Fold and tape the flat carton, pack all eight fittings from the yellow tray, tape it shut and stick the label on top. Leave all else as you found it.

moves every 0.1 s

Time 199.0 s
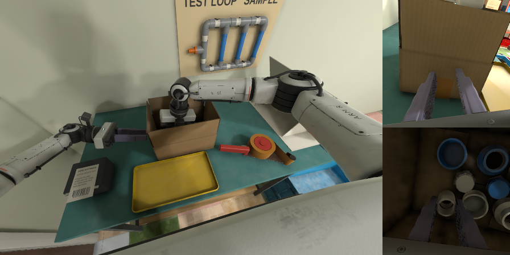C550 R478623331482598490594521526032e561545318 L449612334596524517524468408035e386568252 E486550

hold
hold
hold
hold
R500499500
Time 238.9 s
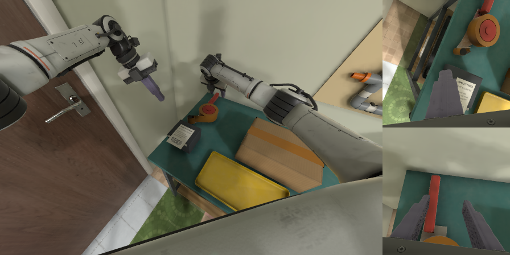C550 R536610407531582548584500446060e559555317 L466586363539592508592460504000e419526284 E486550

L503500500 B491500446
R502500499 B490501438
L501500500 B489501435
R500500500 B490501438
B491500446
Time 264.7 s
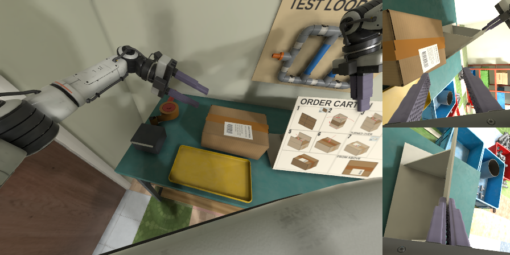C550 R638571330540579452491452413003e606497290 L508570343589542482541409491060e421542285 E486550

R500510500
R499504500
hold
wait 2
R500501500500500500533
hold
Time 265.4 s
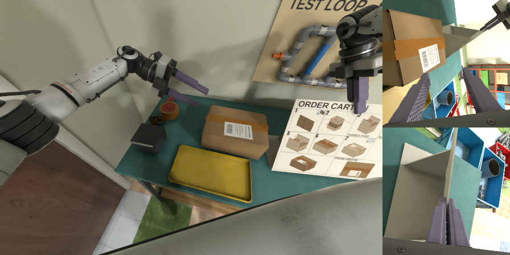C550 R638573330539578452491451413003e606498291 L508570343589542482541409491060e421542285 E486550

hold
hold
hold
hold
hold
hold
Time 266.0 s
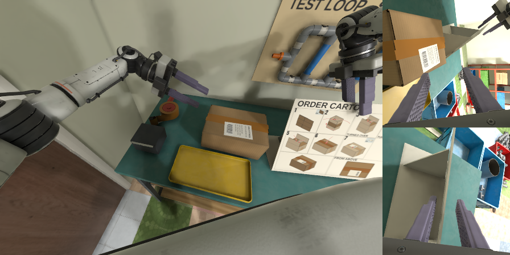C550 R638573330539578452491451413036e606498291 L508570343589542482541409491060e421542285 E486550

R497494504
R492483510
R488475515
R487473516
R488472514
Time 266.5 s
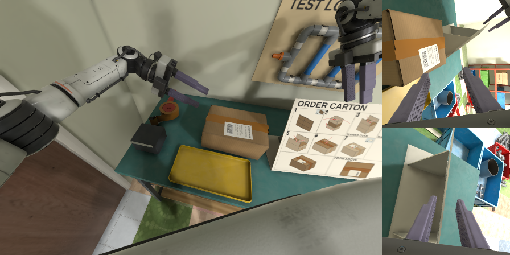C550 R633564336539579452491451413036e600496295 L508570343589542482541409491060e421542285 E486550

R491471511
R494469507
R498467503
R500474500
R500488500
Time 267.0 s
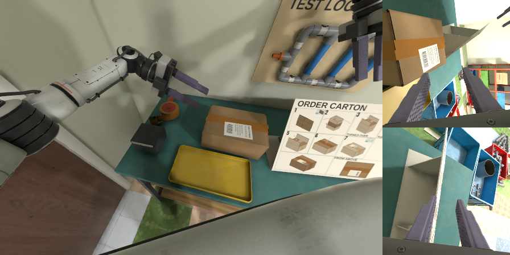C550 R631547339539579452491451413036e594493297 L508570343589542482541409491060e421542285 E486550

hold
R500501500
hold
hold
hold
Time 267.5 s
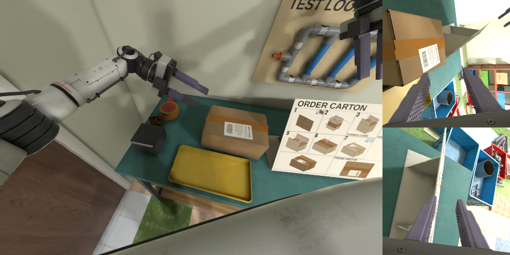C550 R631547339539578452491451413036e594493297 L508570343589542482541409491060e421542285 E486550

hold
hold
hold
hold
hold
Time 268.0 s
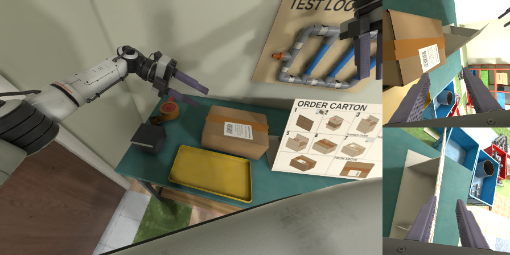C550 R631547339539578452491451413036e594493297 L508570343589542482541409491060e421542285 E486550

done
